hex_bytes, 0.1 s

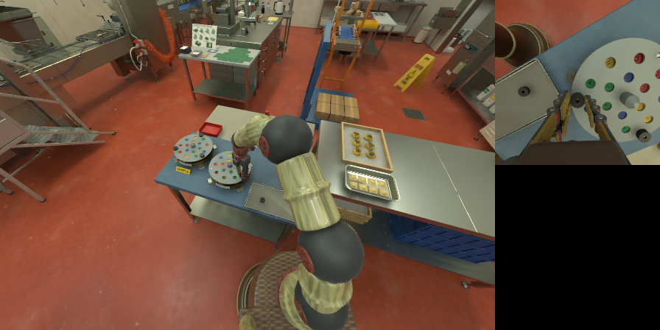R -31 799 555, 0 100 1, -72 -1 69, 30. Camera 1764, 0 79 61, 100 0 0

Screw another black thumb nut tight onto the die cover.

7F87F7819800800800D90
